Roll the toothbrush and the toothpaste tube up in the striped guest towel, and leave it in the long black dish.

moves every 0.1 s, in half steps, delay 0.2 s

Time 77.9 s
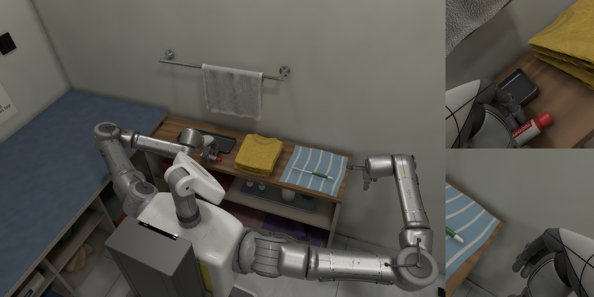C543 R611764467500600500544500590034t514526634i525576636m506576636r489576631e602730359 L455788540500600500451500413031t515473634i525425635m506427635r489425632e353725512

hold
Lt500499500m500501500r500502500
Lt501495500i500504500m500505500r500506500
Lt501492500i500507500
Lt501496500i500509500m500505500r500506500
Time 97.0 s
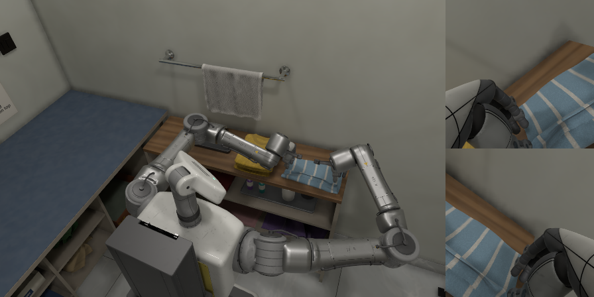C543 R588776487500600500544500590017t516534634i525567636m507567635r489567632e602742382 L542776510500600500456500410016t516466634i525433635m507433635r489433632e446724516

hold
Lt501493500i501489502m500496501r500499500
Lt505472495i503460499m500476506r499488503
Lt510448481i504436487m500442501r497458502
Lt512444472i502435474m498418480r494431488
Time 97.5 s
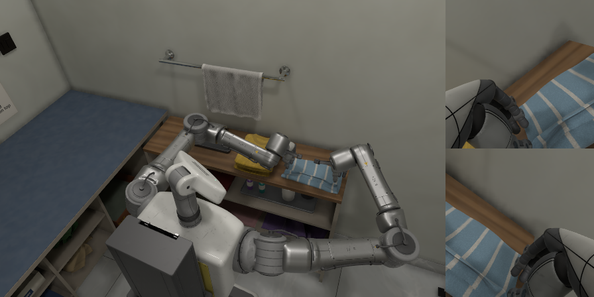C543 R588776487500600500544500590017t516534634i525567636m507567635r489567632e602742382 L542776510500600500456500410017t517461634i525426637m507430636r489432632e446724516

Lt509460474i501456473m498431469r494436478
Lt505479483r495456472
Lt502493493i500491491m499488488r498482484
Lt501496496r499493492
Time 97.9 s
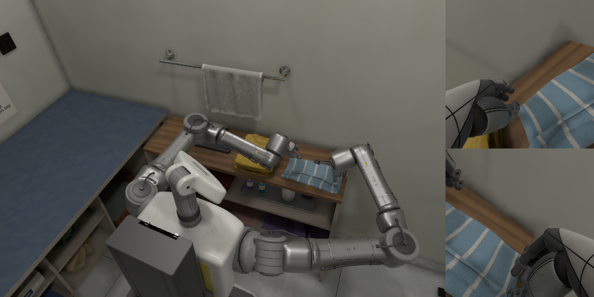C543 R589776487500600500544500590017t516534634i525567636m507567635r489567632e602742382 L542776510500600500456500410038t528404610i528355614m505346622r483364623e446724516

R498496498 L500498498500500498500r500497497
R506492490 L504498492500500494500i500499499
R517488477 L509500484502500486500r500499499e500508502
R531480461 L517502471503500476500
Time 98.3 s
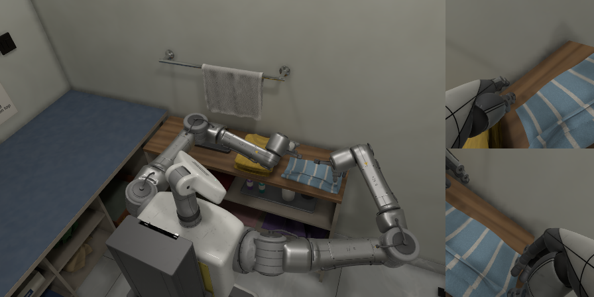C543 R589776487500600500544500590017t516534634i525567636m507567635r489567632e602742382 L542776510500600500456500410040t530396602i529346605m504334610r481344606e446724516

R544472446 L523502463503498470500
R554468438e502472430 L526504455503496464500
R558468434e498472428 L530504453503496462500
R556468434 L530506453503496462500
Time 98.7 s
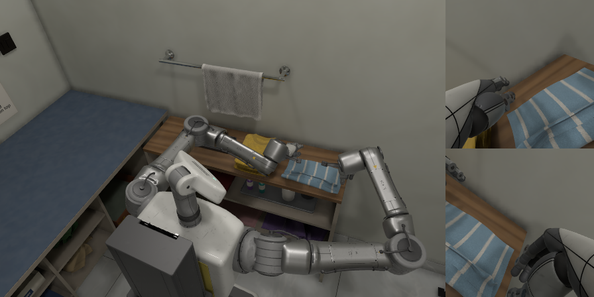C543 R597772478500600500544500590017t516534634i525567636m507567635r489567632e603735369 L548777503519598502458510410039t530395601i529345605m504334610r481344605e446731516

R550470440 L532506453501494462500
R538476455 L532506455501492462500
R527482469 L532508455501492462500e525556475
R513490484 L532510453501490462500e529556469
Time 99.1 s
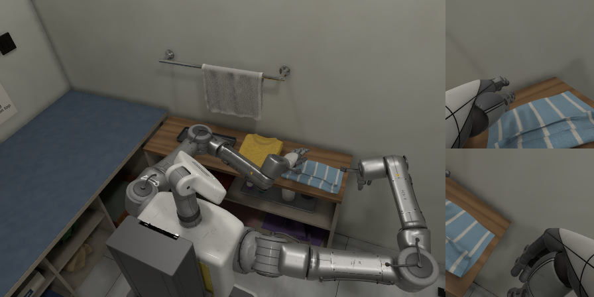C543 R607766466500600500544500590017t516534634i525567636m507567635r489567632e602729357 L555778494542590505465521409039t531395601i529345605m504334610r481344605e448739514

R504494494500500500500 L532508453501490462500e533558463
R498498498 L532508453501488462500e535558459
L532508453499488462500e538556453
L534508453499486462500e540554447
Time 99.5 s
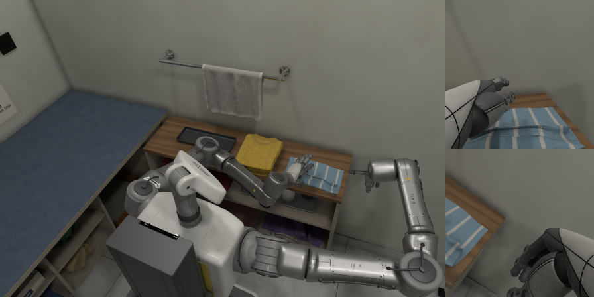C543 R612764462500600500544500590017t516534634i525567636m507567635r489567632e601726353 L563779485565575509478530407039t531395601i529345605m504334610r481343605e454751508

L532510453497486464500
L525524463497488472500e528558443
L517536475497492482500e514552453
L508540488500496490500e507536470
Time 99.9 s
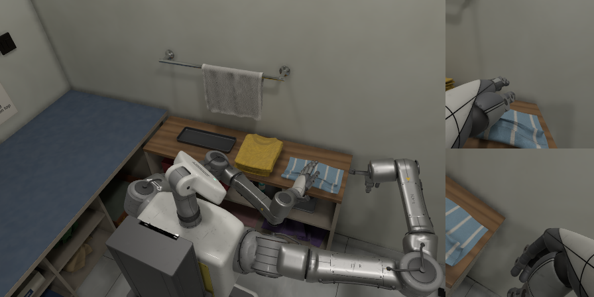C543 R611764461500600500544500590017t516534634i525567636m507567635r489567632e601726353 L572780474582555516496532405039t531395601i529345605m504334610r481343605e462763497

L502536496e500522486
L498522500e498512494
Le500504498
hold
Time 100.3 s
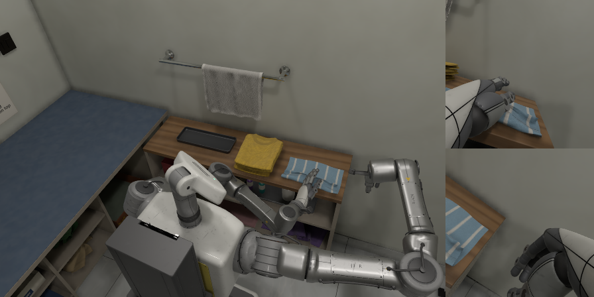C543 R611764461500600500544500590017t516534634i525567636m507567635r489567632e601726353 L575788471586548519503531405039t531395601i529345605m504334610r481343605e464771490

hold
Lr498501501
L502500510
L509500522
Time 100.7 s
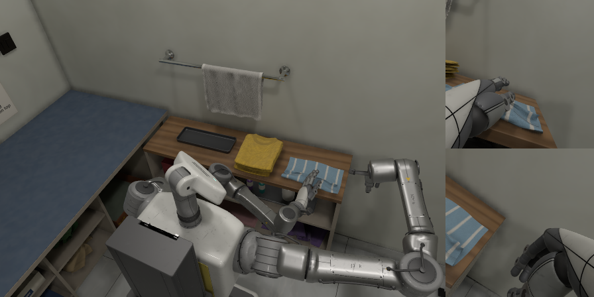C543 R611764461500600500544500590017t516534634i525567636m507567635r489567632e601726353 L575789471586548518503532405039t531395601i529345605m504334610r482343605e464772490

L513500528r498501501
L513500530
L511502532r498501501
L511500532
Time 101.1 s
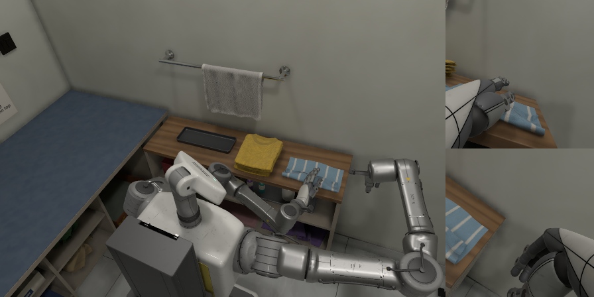C543 R611764461500600500544500590017t516534634i525567636m507567635r489567632e601726353 L577789475586548519503532405039t531395601i529345605m504334610r482343605e463771491

L513500532r497501501
L513502532498500498500
L513502532
L513502532r496501502
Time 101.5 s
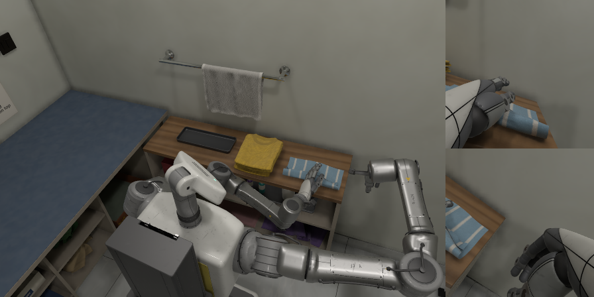C543 R611764461500600500544500590017t516534634i525567636m507567635r489567632e601726353 L580790482586548519503532405039t531395601i529345605m504334610r482343605e463770492

L511502532
L511502532r496502503
L513504530r495503504
L515504530r495504505
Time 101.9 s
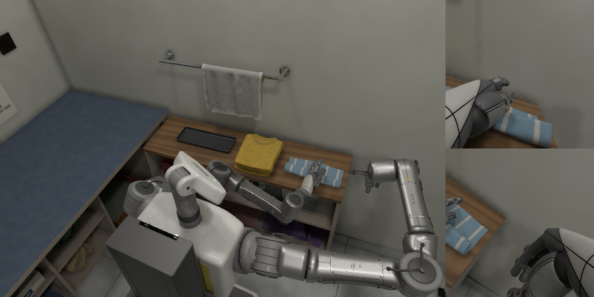C543 R611764461500600500544500590017t516534634i525567636m507567635r489567632e601726353 L583790490585549519502533405039t531395601i529345605m504334610r482342603e463769493

L513504530r495505505
L513504530
L513504532r496501500
L513506532r496498496
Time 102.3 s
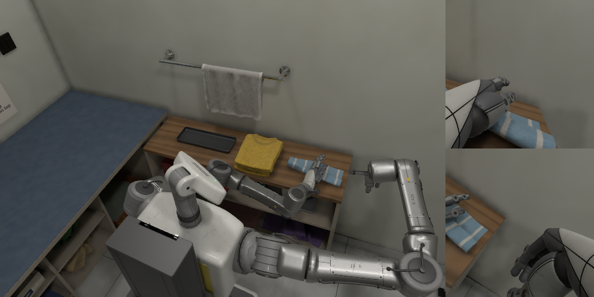C543 R611764461500600500544500590017t516534634i525567636m507567635r489567632e601726353 L587790497585549519502533406039t531395601i529345605m504334610r481346609e463768493

L513504532r497496494
L513504532r497496494
L513502530r498496494
L511502528r499497494
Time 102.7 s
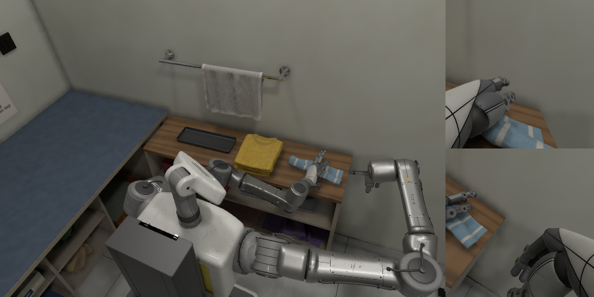C543 R611764461500600500544500590017t516534634i525567636m507567635r489567632e601726353 L590790503585549519502532405039t531395601i529345605m504334610r479347610e465767492

L505502518r500497493
L500500506498500496500r501498494
Lr501499496
hold
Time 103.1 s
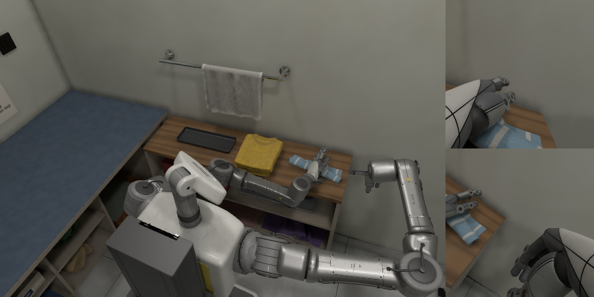C543 R611764462500600500544500590017t516534634i525567636m507567635r489567632e601726353 L593790508585549519502532405039t531395601i529345605m504334610r478345605e465767492

Lr501500500
Lr501499500
Lr501499502
hold
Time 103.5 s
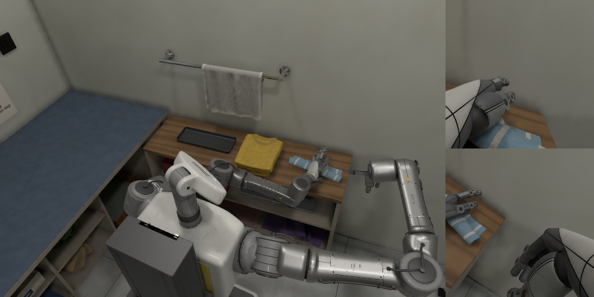C543 R611764461500600500544500590017t516534634i525567636m507567635r489567632e601726353 L593790508585549518503531405039t531395601i529345605m504334610r480343601e465767492

hold
hold
Lr500501502
hold
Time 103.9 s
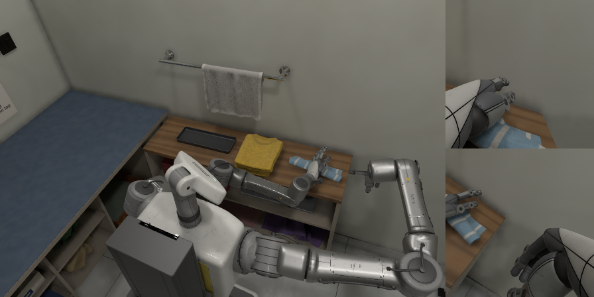C543 R611764461500600500544500590017t516534634i525567636m507567635r489567632e601726353 L593790508585549518503531405039t531395601i529345605m504334610r481342603e465767492

Lr500501502
Lr500501502
hold
L498494500500500500500r500500499
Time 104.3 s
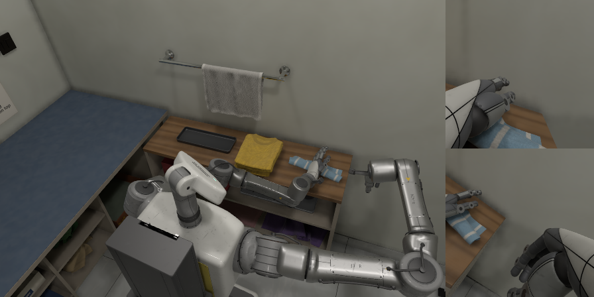C543 R611764461500600500544500590017t516534634i525567636m507567635r489567632e601726353 L593790508585549518503531405039t531395601i529345605m504334610r481343605e465767492

L498484498500500498500r500501500
L494474492498500496500r500499498
L485470470498504496500r499498497
L476472447500508498500e488500512
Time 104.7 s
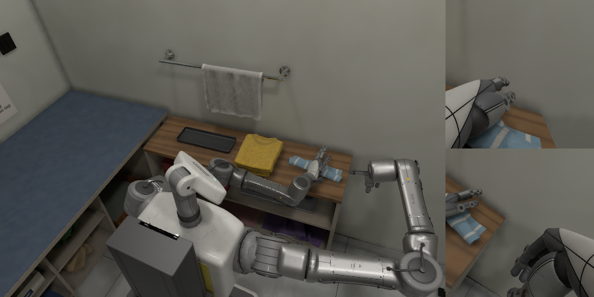C543 R611764462500600500544500590017t516534634i525567636m507567635r489567632e601726353 L593789508585549518502531405039t531395601i529345605m504334610r481345608e465766492

L468482429500510500500e484504513
L465492423498510500500r500497496e484512507
L470506431498510500500e486518500
L478516447498508500500e492518496
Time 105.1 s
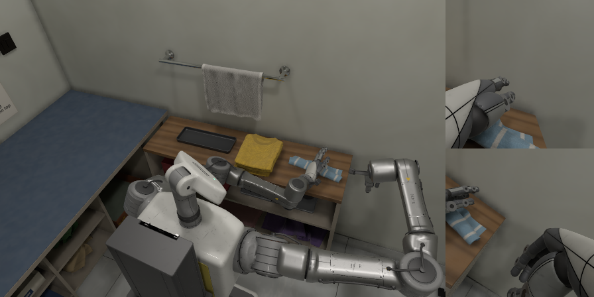C543 R611764461500600500544500590017t516534634i525567636m507567635r489567632e601726353 L588784498586548514499530405039t531395601i529345605m504334610r481346609e462766495

L489524470r500497496e496516494
L496522490
L498514498
Lr497497496
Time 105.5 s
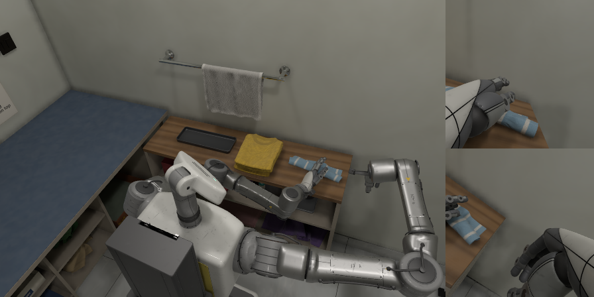C543 R611764461500600500544500590017t516534634i525567636m507567635r489567632e601726353 L584787487587548509494529404039t531395601i529345605m504334610r481347609e460770495

Lr495497496
Lr494497495
Lr493498496
L498500500498500498500r493498495
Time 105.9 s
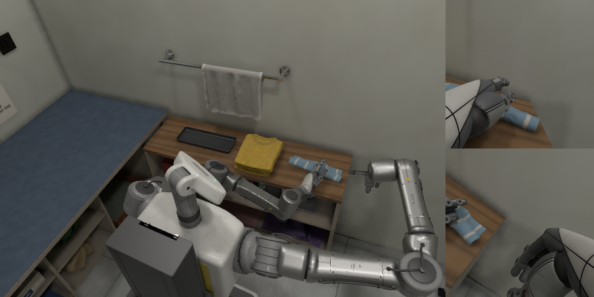C543 R611764461500600500544500590017t516534634i525567636m507567635r489567632e601726353 L584789487587549509493530405039t531395601i529345605m504334610r485343606e460771494

Lr492498495
L500502504r493497494
L504502514r493497492
L511502524r493496491
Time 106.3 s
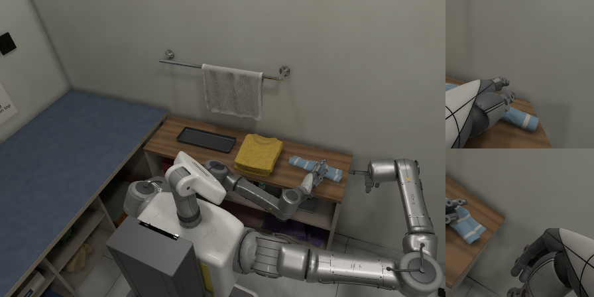C543 R611764461500600500544500590017t516534634i525567636m507567635r489567632e601726353 L584789487587548509493531405039t531395601i529345605m504334610r482342604e460771494

L515502530496500500500r494499494
L515502530r497501500
L515502530r498502503
L515502532r499503505
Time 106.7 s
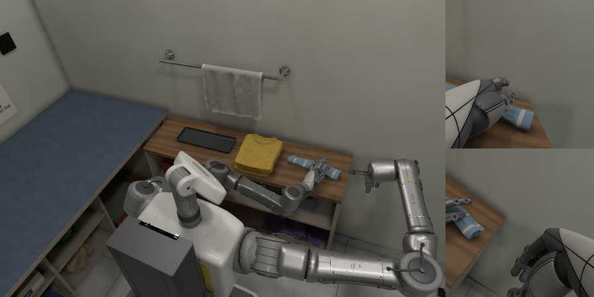C543 R611764462500600500544500590017t516534634i525567636m507567635r489567632e601726353 L587790492587549509493530405039t531395601i529345605m504334610r477338595e460770494

L517502531r499504506
L517502531r499507509
L515504530496502498500r498507509
L513504526r498506508
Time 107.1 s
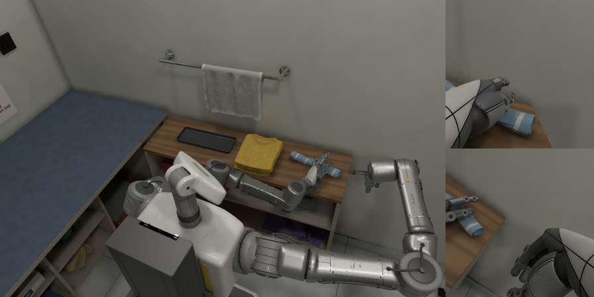C543 R611764461500600500544500590017t516534634i525567636m507567635r489567632e601726353 L591790499587549509493530405039t531395601i529345605m504334610r480341599e462769493

L507504516r497503505
Lr496504506
L500504500r495503505
hold
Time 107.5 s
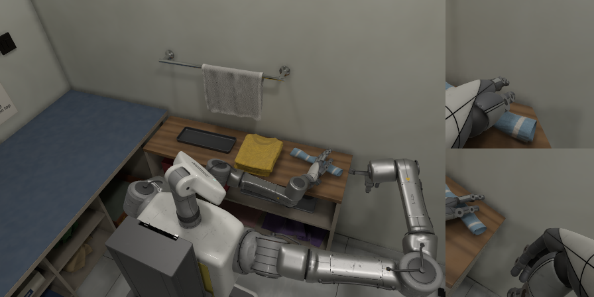C543 R611764461500600500544500590017t516534634i525567636m507567635r489567632e601726353 L593790503586550509492530405039t531395601i529345605m504334610r482342603e463768493

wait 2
Lr494506506
L500504498
L500492498r494506506
L496478498496502500500r494504504e498486510
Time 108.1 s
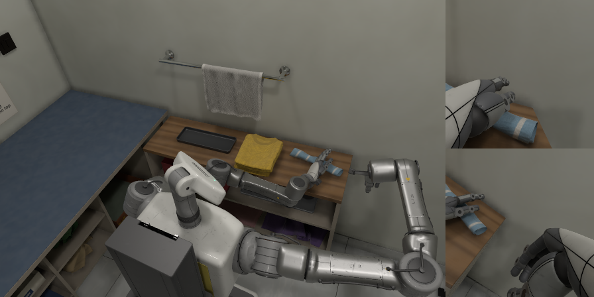C543 R611764461500600500544500590017t516534634i525567636m507567635r489567632e601727353 L593790503586550510493531405039t531395601i529345605m504334610r482342604e463768493

L484468501498502508500e493472522
L472464501501502516500r501499499e489466528
L466466499501502522500r504497497e489462528
L470470499501502522500r504496496e491464524
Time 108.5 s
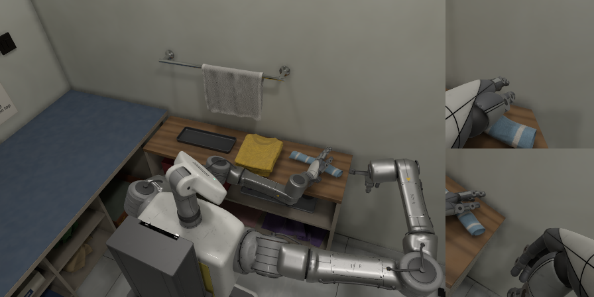C543 R612764462500600500544500590017t516534634i525567636m507567635r489567632e601726353 L591786503584554508490530405039t531395601i529345605m504334610r476347609e461763498

L476478499501502518500e497470518
L484486499500502514500r501499499
L490492500
hold
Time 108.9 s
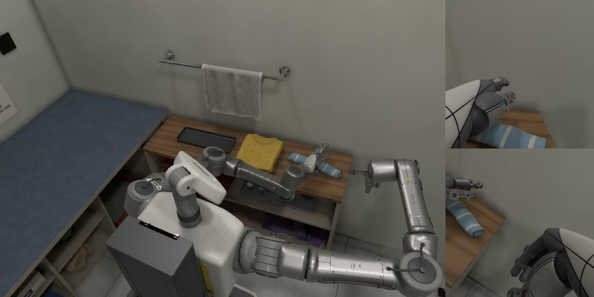C543 R611764461500600500544500590017t516534634i525567636m507567635r489567632e601727353 L585781503575566508485529405039t531395601i529345605m504334610r481344605e459756502

hold
hold
Lt499504504i500502503m500501501
Lt494526522i499512513m501509508r501503503
Lt487562535i498525522m501525519r503514513
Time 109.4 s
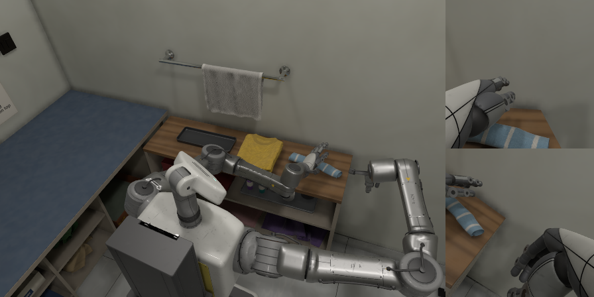C543 R611764462500600500544500590017t516534634i525567636m507567635r489567632e601726353 L584781503574567508484528405039t530395601i529345605m504334610r481344605e459756503

Lt482595528i497534524m502535519r506525519
Lt486583511i498523514m501536514r506532519
Li498517508m501524507r504527512
Lt497524495m500515503r502517506
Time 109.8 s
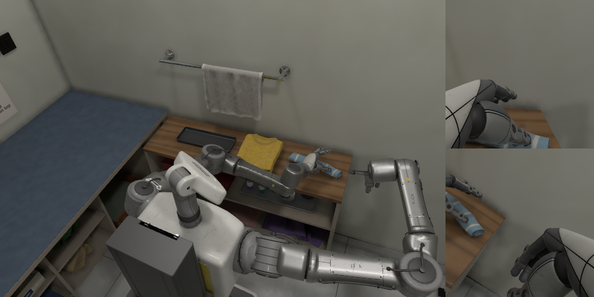C543 R611764461500600500544500590017t516534634i525567636m507567635r489567632e601726353 L584781503574567508484528405085t514473638i526376630m506367631r486364622e459756503

hold
Lt500503499i500503501
L498496502500502504500t501496500i500505501m500505500r500505500
L496494506500504508500t501492500i500507500m500508500r500508500
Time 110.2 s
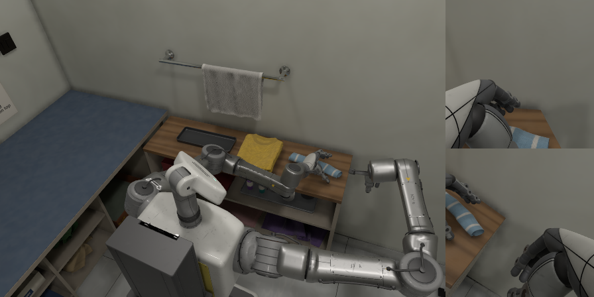C543 R611764461500600500544500590017t516534634i525567636m507567635r489567632e601726353 L584781503574567508484528405104t509509633i525387635m506387635r489386631e459756503

L494492512502508514500t501491500i500509500m500510500r500510500
L495492516503512522500t502491500i500509500m500510500r500510500
L495490520501516530500t502490500i500510500m500510500r500510500
L493490522501518532500t502490500i500510500m500510500r500510500e504436514
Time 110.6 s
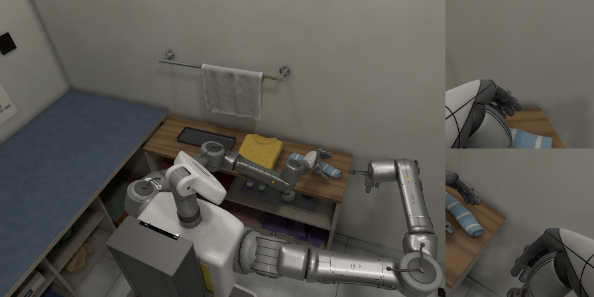C543 R611764462500600500544500590017t516534634i525567636m507567635r489567632e601726353 L584780505568573505477528407086t510499634i524397635m506397635r489396631e459753504

L493488522503516532500t501495500i500510500m500510500r500506500
L493488524503516534500t501495500i500505500m500505500r500505500
L495490522503514534500t500499500i501500500m501500500r500505500
L495490522503514534500t501489500i500505500m500502500
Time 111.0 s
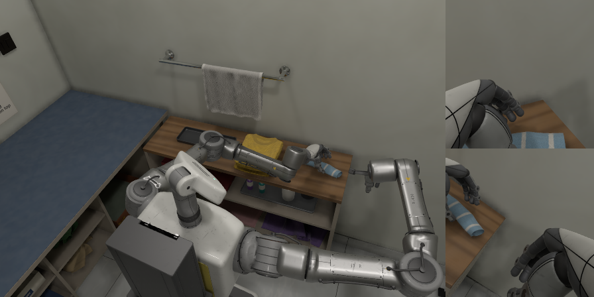C543 R611764462500600500544500590017t516534634i525567636m507567635r489567632e601726353 L582779511546589499458520412062t512489634i524411635m506410635r489408631e460737507

L495490520503514534500t500499500i500502500m500502500r500501500
L493490520505512534500t500495500i500503500r500501500
L493492520505510534500t499503500i500499500m500501500e537456469
L495492520505510532500
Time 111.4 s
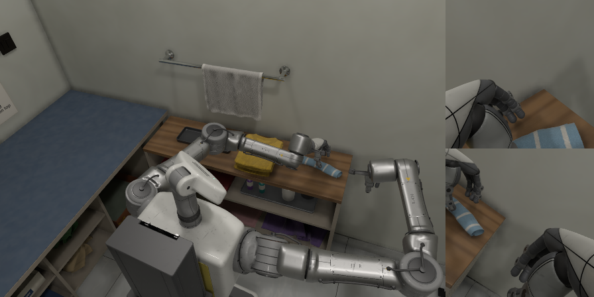C543 R611764462500600500544500590017t516534634i525567636m507567635r489567632e601726353 L581779515525597497447512416055t513484634i525413636m506411635r489411631e463729505

L497492516505508526500
L494494512503506520500
L494496506502502512500
hold
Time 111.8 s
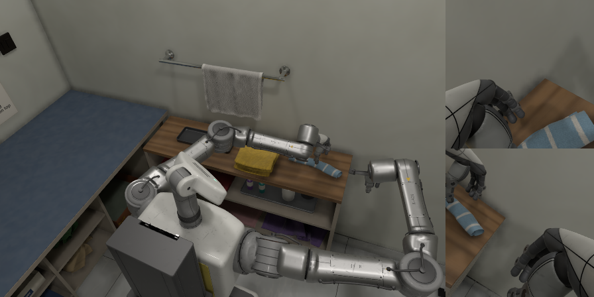C543 R612764461500600500544500590017t516534634i525567636m507567635r489567632e601727353 L579778519504600499440502420057t513486634i525413636m506412635r489412631e470722499

hold
hold
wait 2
L496496500
hold
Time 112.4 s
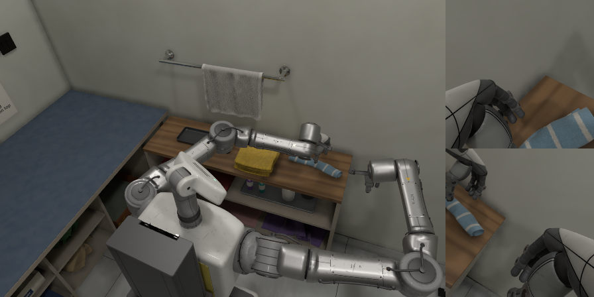C543 R611764461500600500544500590017t516534634i525567636m507567635r489567632e601727353 L579778520500600500439500421057t513486634i525413636m506412635r489412631e472721497

hold
L496500496
L486508494
L478518493500498500500
L482530495
L490538496
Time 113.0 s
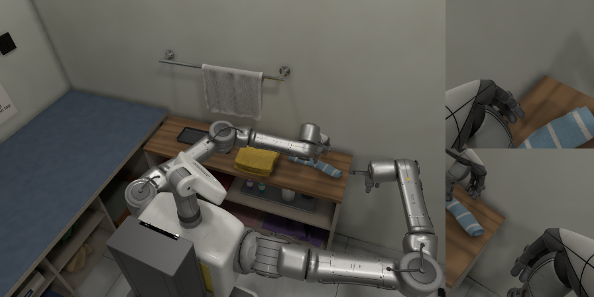C543 R612764461500600500544500590017t516534634i525567636m507567635r489567632e601727353 L578778519500600500439500421057t513486634i525413636m506412635r489412631e471721498

L494536496
L496530498
L496514500
hold
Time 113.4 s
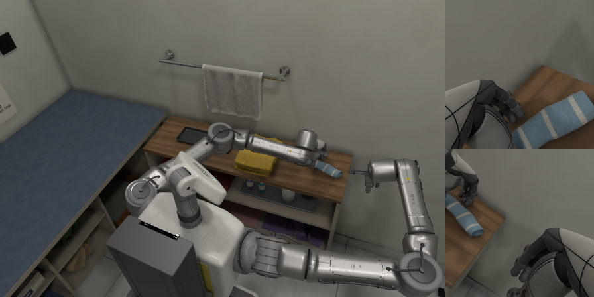C543 R612764462500600500544500590017t516534634i525567636m507567635r489567632e601727353 L576787519500600500440500420057t513486634i525413636m506412635r489412631e470727500

hold
L498498498
Lt500498500i500502500m500502500r500502500
Lt501495500i500505500m500505500r500505500
Lt501492500i500508500m500508500r500508500
Lt502490500i500510500m500510500r500510500
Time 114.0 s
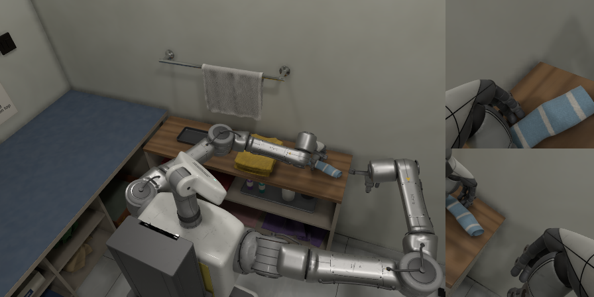C543 R611764461500600500544500590017t516534634i525567636m507567635r489567632e601727353 L576788519500600500440500420056t513485634i525413636m506413635r489412631e470727500

Lt502490500i500511500m500511500r500511500
Lt501491500i500511500m500511500r500511500
Lt501491501i500511500m500511500r500510500
Lt502490500i500507499r500505500
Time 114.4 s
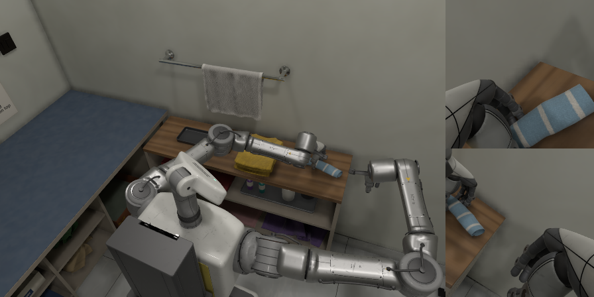C543 R611764461500600500544500590017t516534634i525567636m507567635r489567632e601727353 L576788519500600500440500420035t514475634i525424636m506424635r489424631e470727500

Lt500500499i500509499m500507499r500505500
Lt501492498i499506498m500503498r500507500
Lt502485497i499508498m500504498r500508500
Lt503479496i499509497m500504498
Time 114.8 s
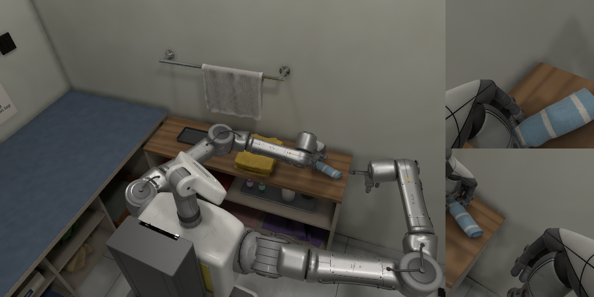C543 R611764461500600500544500590017t516534634i525567636m507567635r489567632e601727353 L576788519500600500440500420029t514477635i525432636m507432636r489433632e470727500

Lt502479496r500504499
Lt502483496i499509497
Lt502483496r500504498
Lt502484496r500505498
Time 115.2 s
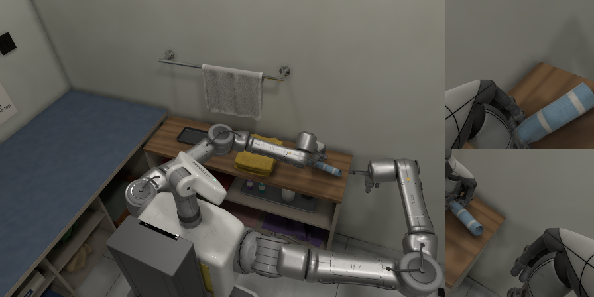C543 R611764461500600500544500590017t516534634i525567636m507567635r489567632e601727353 L576788519500600500440500420021t515471635i525433636m507435635r489437633e470727500

Lt502483495r500504498
Lt502483495m500503499
Lt502483496
Lt502484496r500503499
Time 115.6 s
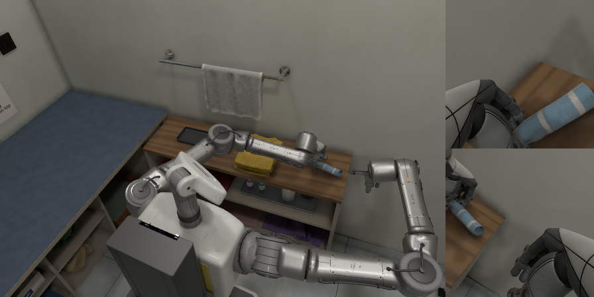C543 R611764461500600500544500590017t516534634i525567636m507567635r489567632e601727353 L576788519500600500440500420021t515471635i525433636m507435635r489437632e470727500

Lt502484496
L498488500t502483496
L498474500t502483496e506484498
L496458498t502483496e504470496
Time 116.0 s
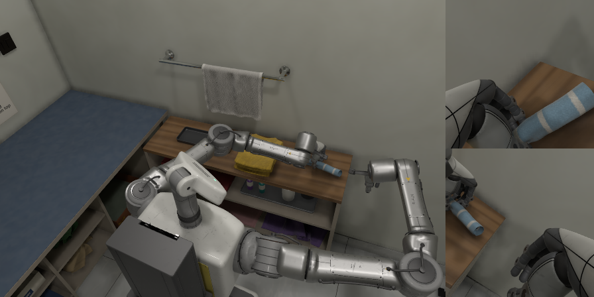C543 R611764461500600500544500590017t516534634i525567636m507567635r489567632e601727353 L576788519500600500440500420021t515471635i525433636m507435635r489437632e470727500

L496450498t502484496e506474496
L496452498t502484496e504478496
L498460498t502484496
L498476498t502484496
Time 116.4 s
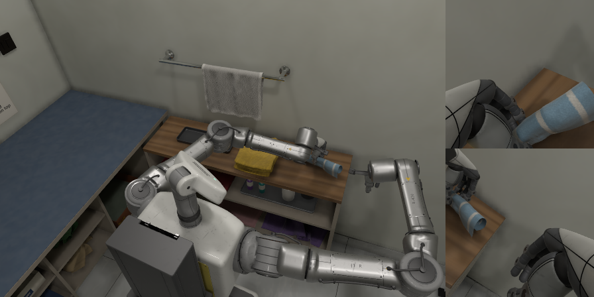C543 R611764461500600500544500590017t516534634i525567636m507567635r489567632e601726353 L576781519500600500440500420021t515471635i525433636m507435635r489437632e469722500

Lt502484496
Lt502484496
Lt502484496
Lt502484496
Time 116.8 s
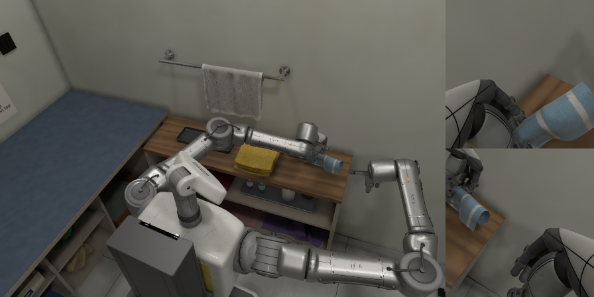C543 R611764461500600500544500590017t516534634i525567636m507567635r489567632e601726353 L576776519500600500440500420021t515471635i525433636m507435635r489437632e469719500

Lt502484496
Lt502484496
Lt502484496
Lt502484496
